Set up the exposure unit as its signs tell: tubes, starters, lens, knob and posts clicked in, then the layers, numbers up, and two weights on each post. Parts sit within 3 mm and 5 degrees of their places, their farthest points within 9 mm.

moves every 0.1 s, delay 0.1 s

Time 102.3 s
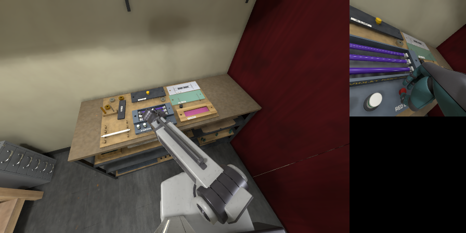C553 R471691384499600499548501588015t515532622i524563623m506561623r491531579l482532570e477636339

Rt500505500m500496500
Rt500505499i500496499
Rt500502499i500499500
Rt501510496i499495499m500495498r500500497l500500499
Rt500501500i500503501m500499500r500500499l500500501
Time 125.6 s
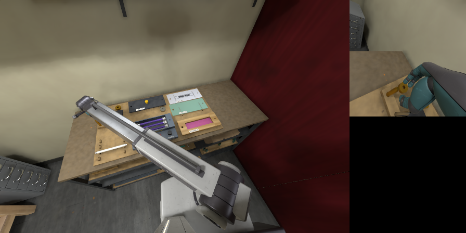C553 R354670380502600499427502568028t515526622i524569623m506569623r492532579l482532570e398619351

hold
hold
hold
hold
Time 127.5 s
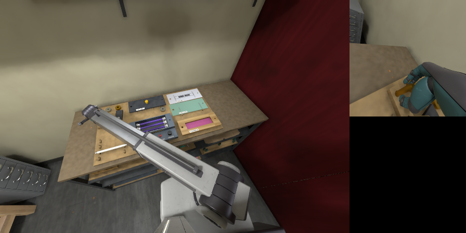C553 R353687380500600499428501569028t515526622i524569623m506569623r492532579l482532570e396634350

hold
hold
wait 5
R500499501t500504500i500497500m500497500
Rt500508500i500494500m500494500
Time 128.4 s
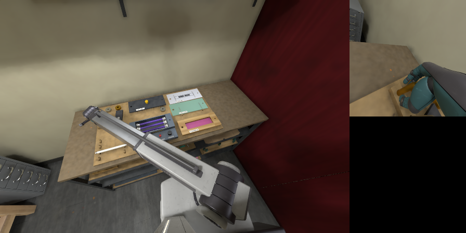C553 R353689379500600499428501569028t515526622i524569623m506569623r492532579l482532570e397635350

R501499501t500511500i500491499m500491500
Rt500505500i500495500m500496500
Rt500505499i500496499m500496500
Rt500499500m501500500
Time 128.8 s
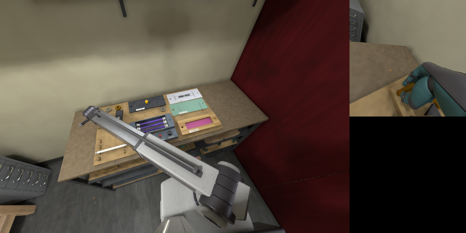C553 R353689380500600499428501569012t515534622i524561622m506562623r492532579l482532570e396635350

Ri500498500
hold
Rm499500500
Ri500499500
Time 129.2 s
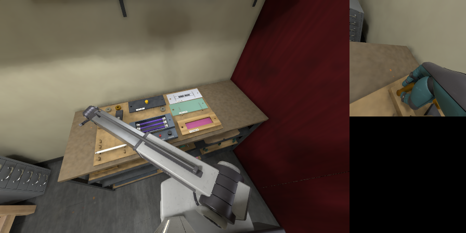C553 R353689380500600499428501569012t515533622i524560622m507562623r492532579l482532570e396635350

Rt501506498i499500500m499497499r500499499
Rt501511496i499497499m500494498r500499496l501499497
Rt501508498i499499500m500496499l501499496
Ri499497499r500499496
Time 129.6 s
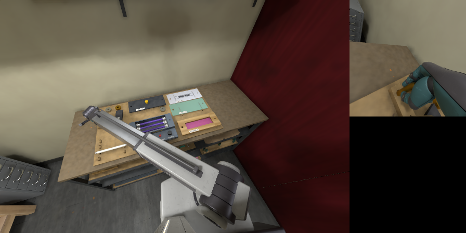C553 R353689380500600499428501569010t515535622i524560622m506561623r492531578l482532570e396635350

Rm500496498r500499496l501499496
Rt500507498r500499496l501499496
Rr500499496
R501495501m500496499r500499496l501500496
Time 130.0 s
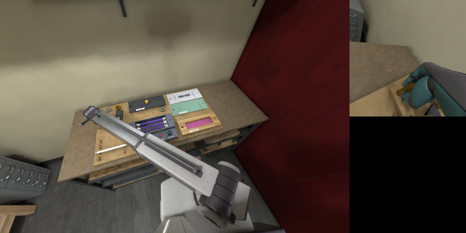C553 R353689380500600499428501569009t515536622i523560622m506560622r492530573l483531564e396635350

R501486501r500499496
R501478500t500508497i500496499r500499496l501500497
R502474500500501500500m500495498r500499496l500500498
R512475499500504500500t500509497r500499496l500500498
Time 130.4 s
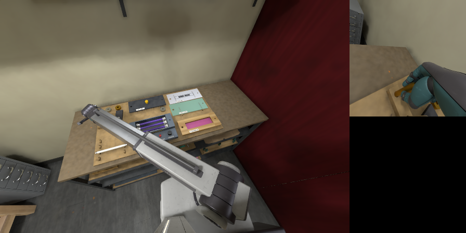C553 R353687376500600499427501568009t515536622i523560622m506561623r492529569l484531560e397634347

R530479495500508500500i499496499m499494497r500500496
R545484492500510500500l500501499
R551489491500510500500
R554493491500510500500r500500497
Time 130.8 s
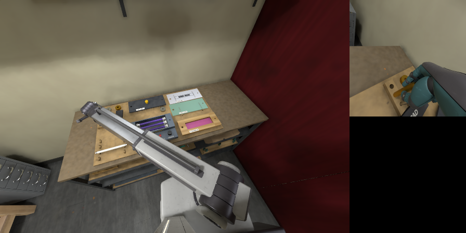C553 R364679373500600499434501575008t515536622i524559622m506560623r492528566l483531557e406627342

R554495491500510500500
R555495491499510499500
R554494491499510499500
R555494491500510499500
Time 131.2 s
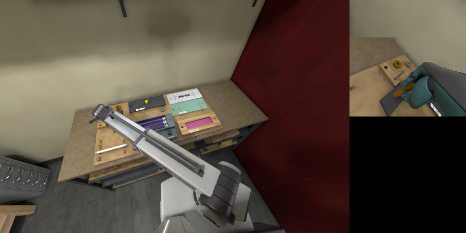C553 R386672372500600499447500585008t515536622i524559622m506560622r492528564l483531557e426621337

R556494490500510499500
R554494490500510500500
R553495491500511500500
R544500494499510499500
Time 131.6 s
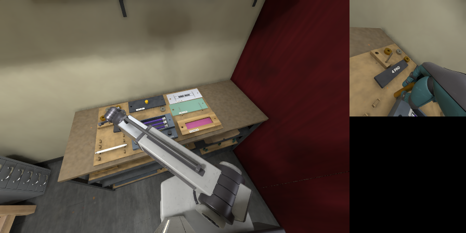C553 R410670367499600499460500592008t515536622i524559622m506560622r492528564l483531557e445619329

R527509496499507499500
R513512499500505499500
R505507500
hold
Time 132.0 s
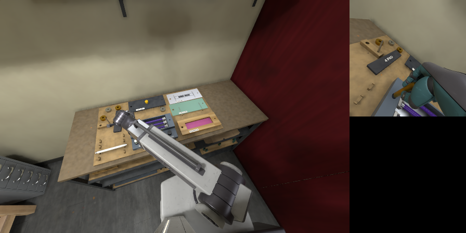C553 R422672365499600499471501596008t515536622i524559622m506560622r492528564l483531557e454621325

R501499501
hold
R501500501
R501502501501500501500
